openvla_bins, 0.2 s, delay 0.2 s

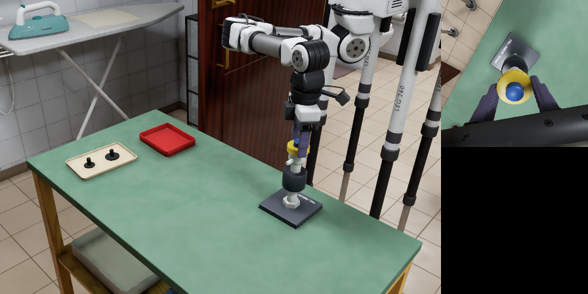R 188 -3 1069, -2 86 52, 9 52 -85, 52. Base. Camera 732, 2 -86 -51

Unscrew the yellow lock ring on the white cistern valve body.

128 128 128 131 56 85 96 128 128 128
